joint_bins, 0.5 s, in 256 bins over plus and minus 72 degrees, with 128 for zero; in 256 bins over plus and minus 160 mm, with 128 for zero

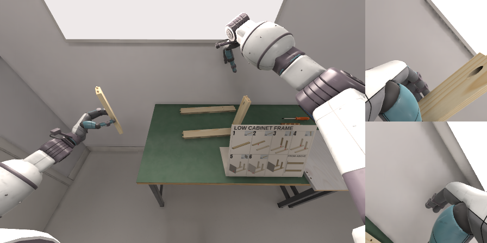R joints 92 28 -68 60 42 -76 18, 965 -270 1196, 3 -37 -93, 100 9 -1, 119, tips 21 -14 152, 33 129 154, 9 131 155. L joints -12 63 3 112 11 3 132, 607 406 1059, 53 -83 -15, -84 -54 -1, 54, tips 22 -20 153, 33 -94 154, 9 -94 155. Torso joints 557. Base. Head 2 46. Camera 125 3 1539, 69 3 -72, 4 -100 0

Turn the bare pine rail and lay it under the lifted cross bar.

128 128 128 128 128 128 128 255 128 128 128 128 128 128 128 128 128 128 128 128 128 128 128 128 83 128 128 128 128 128 128 128 128 128 128 124 181 130 128 128
